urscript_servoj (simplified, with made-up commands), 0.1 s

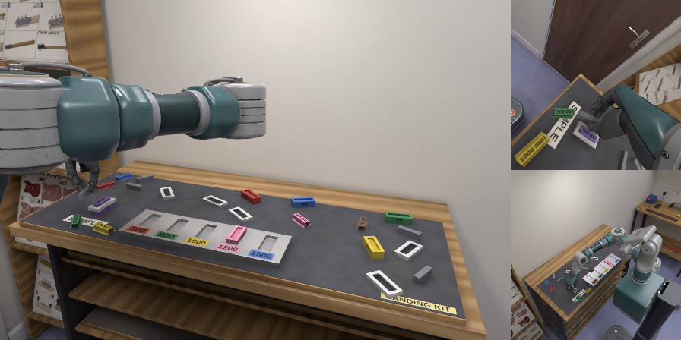R joints 84 28 -95 107 95 -49 -21, 420 106 88, 1 0 -100, -11 99 0, 8, tips 14 35 125, 24 56 126, 6 59 125, -10 40 61, -21 40 55. Torso joints 713. Base. Camera -243 -544 456, 89 30 -36, 32 -95 1
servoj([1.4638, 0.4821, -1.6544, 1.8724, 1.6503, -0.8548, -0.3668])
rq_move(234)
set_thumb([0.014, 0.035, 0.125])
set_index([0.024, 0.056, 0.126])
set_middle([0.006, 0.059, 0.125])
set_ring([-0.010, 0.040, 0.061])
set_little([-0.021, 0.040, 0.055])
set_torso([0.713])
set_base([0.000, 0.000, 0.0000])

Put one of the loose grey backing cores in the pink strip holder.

servoj([1.4681, 0.6435, -1.6505, 1.9469, 1.7115, -0.8704, -0.4684])
rq_move(255)
set_thumb([0.016, 0.044, 0.123])
set_index([0.023, 0.051, 0.124])
set_middle([0.006, 0.055, 0.123])
set_ring([-0.010, 0.040, 0.059])
set_little([-0.021, 0.041, 0.054])
set_torso([0.710])
